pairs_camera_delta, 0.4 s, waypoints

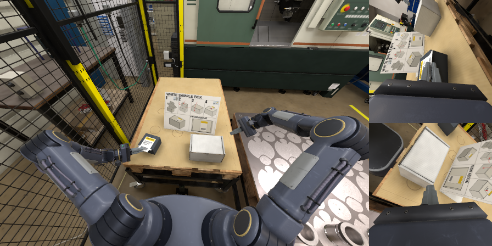R 298 63 765, -62 44 65, -38 -89 24, 0. L -284 175 812, 86 -11 50, -13 90 42, 4. Base. Head 5 48. Camera 952, 0 -67 -74

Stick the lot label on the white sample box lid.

R: position x=+0 y=+0 z=-1 grip=+3 | L: position x=+0 y=+2 z=+3 rotation rx=-0.7 ry=-0.8 rz=+0.0 grip=-3 | base forward=+0 left=+0 turn_left=+0.0
